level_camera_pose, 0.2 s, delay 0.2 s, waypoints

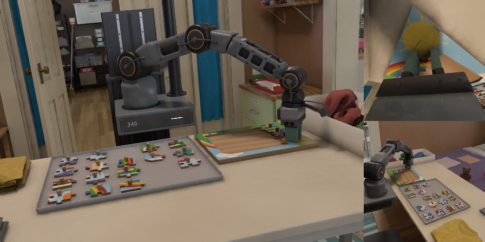R 325 395 1146, -1 100 1, -53 0 -85, 27. Base. Camera 424, -2 26 96, 100 9 0
R581599536499600501447500415027 B500500500

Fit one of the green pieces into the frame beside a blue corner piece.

R568589538500600500446500416027
